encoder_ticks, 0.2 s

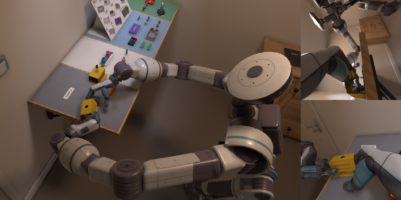R joints 87 29 -52 93 64 -58 56, 827 62 27, -18 66 -73, 98 15 -11, 53, tips 22 8 154, 21 108 155, 8 54 93. L joints 124 38 -124 64 18 86 -3, 809 128 50, 28 -92 -27, 87 36 -34, 0, tips 22 -49 153, 25 -66 154, 9 -56 78. Torso joints 358. Base. Camera 402 851 1222, 11 -63 -77, -93 -34 15
3037,2376,1456,3105,2776,1385,2688,53,22,8,154,21,108,155,8,54,93,3459,2482,639,2781,2256,3027,2015,0,22,-49,153,25,-66,154,9,-56,78,358,0,0,2048

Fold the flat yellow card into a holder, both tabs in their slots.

3039,2370,1450,3090,2784,1372,2689,55,22,8,154,17,112,154,8,54,93,3464,2496,659,2805,2184,2978,1960,0,24,-78,140,30,-39,141,9,-56,78,358,0,0,2048
